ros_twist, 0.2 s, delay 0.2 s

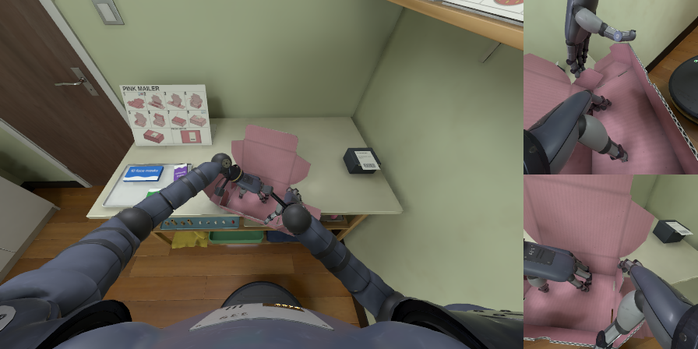R 435 -57 855, 17 41 -90, 82 -57 -10, 96, tips 15 -36 106, 22 130 107, 4 131 108, -12 131 104, -31 125 83. L 505 38 796, 1 -2 -100, 16 99 -1, 90, tips 13 7 125, 21 -99 126, 4 -97 124, -12 -102 121, -28 -100 105. Base. Head 0 52. Camera 123 1 1450, 62 0 -79, 0 -100 0

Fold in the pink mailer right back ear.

right_twist: {linear: {x: -0.032, y: 0.019, z: -0.014}, angular: {x: 0.00, y: 0.00, z: 0.00}}
right_gripper: {position: 0.096}
right_thumb: {thumb_x: 0.000, thumb_y: 0.000, thumb_z: 0.000}
right_index: {index_x: 0.000, index_y: -0.005, index_z: 0.001}
right_middle: {middle_x: 0.000, middle_y: 0.000, middle_z: 0.000}
right_ring: {ring_x: 0.000, ring_y: 0.000, ring_z: 0.000}
right_little: {little_x: 0.000, little_y: 0.000, little_z: 0.000}
left_twist: {linear: {x: 0.000, y: 0.000, z: 0.000}, angular: {x: 0.00, y: 0.00, z: 0.00}}
left_gripper: {position: 0.093}
left_thumb: {thumb_x: 0.000, thumb_y: 0.000, thumb_z: 0.000}
left_index: {index_x: 0.000, index_y: 0.000, index_z: 0.000}
left_middle: {middle_x: 0.000, middle_y: 0.000, middle_z: 0.000}
left_ring: {ring_x: 0.000, ring_y: 0.000, ring_z: 0.000}
left_little: {little_x: 0.000, little_y: 0.000, little_z: 0.000}
cmd_vel: {linear: {x: 0.000, y: 0.000}, angular: {z: 0.00}}
head: {pan: 0.00, tilt: 0.00}
